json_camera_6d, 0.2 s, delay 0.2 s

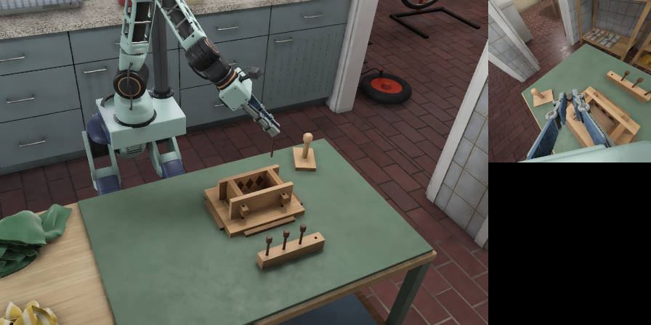R 77 -99 1344, 65 62 44, -7 63 -78, 14. Base. Camera 1017, 6 -77 -63
{"arm": {"position": [0.077, -0.099, 1.344], "rotation": [0.757, -0.473, -0.450, -0.070, 0.627, -0.776], "gripper": 0.014}, "base": [0.000, 0.000, 0.000]}

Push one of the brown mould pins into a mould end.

{"arm": {"position": [0.066, -0.088, 1.375], "rotation": [0.763, -0.468, -0.446, -0.067, 0.628, -0.775], "gripper": 0.008}, "base": [0.000, 0.000, 0.000]}
